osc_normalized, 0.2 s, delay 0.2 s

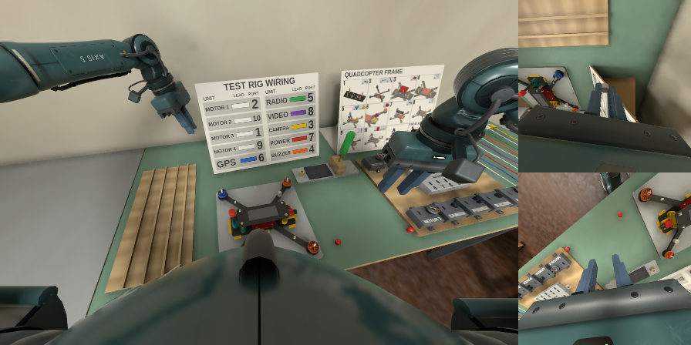R 330 -284 186, 0 0 -100, 16 99 0, 28. L 579 216 166, 0 -27 -96, 100 -6 1, 13. Base. Head 0 48. Camera 108 0 477, 67 0 -74, 0 -100 0

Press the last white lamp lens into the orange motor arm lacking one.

[0.000, 0.000, 0.000, 0.000, 0.000, 0.000, 0.49, -0.180, -0.063, -0.030, 0.004, 0.004, -0.202, 1.00, 0.000, 0.000, 0.000, 0.000, 0.000]
